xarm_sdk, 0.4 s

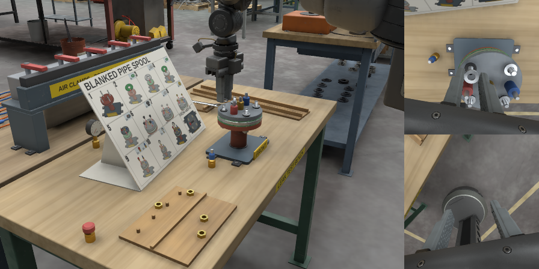R 426 -330 317, 0 0 -100, -27 -96 0, 57. L 607 145 170, 0 0 -100, 21 -98 0, 23. Base. Camera -201 807 541, 73 -53 -42, -59 -81 0
right.set_servo_cartesian([426.0, -329.9, 317.4, -179.9, -0.1, -15.5])
right.set_gripper_position(443)
left.set_servo_cartesian([606.8, 145.1, 170.5, 180.0, 0.1, 12.2])
left.set_gripper_position(177)
base.move(0.0, 0.0, 0.0)

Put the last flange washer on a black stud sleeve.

right.set_servo_cartesian([425.9, -328.7, 317.8, -180.0, -0.1, -15.5])
left.set_servo_cartesian([606.5, 146.0, 165.4, 179.8, -0.1, 12.2])
left.set_gripper_position(139)
base.move(0.1, 0.0, 0.0)
